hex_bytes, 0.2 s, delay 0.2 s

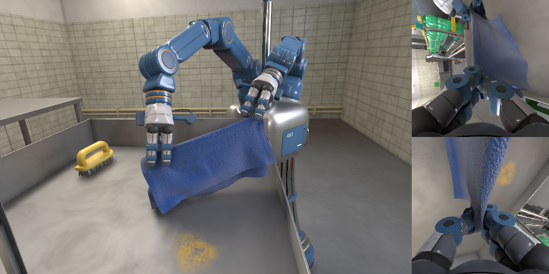R -116 211 499, -2 90 -44, 29 -42 -86, 0, tips 0 -13 116, 16 7 119, -17 7 119. L 111 145 593, -49 54 -68, 9 81 58, 0, tips 0 3 115, 17 -5 118, -20 -10 120. Camera 1275, -1 32 95, 100 4 0

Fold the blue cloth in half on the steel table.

7AF8777567FA6FF7F5FFF8008008008008008008008008007FD81880F800800800FFF800800800800800800800800800
